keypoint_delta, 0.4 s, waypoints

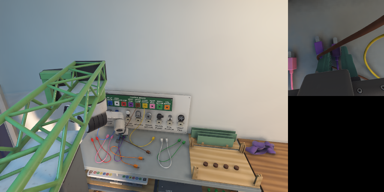R -167 903 1189, 5 82 57, 100 0 -8, 22. Base. Camera 930, 0 42 91, 100 0 0

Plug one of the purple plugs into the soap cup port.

R493517484512470536512470532 B500500500
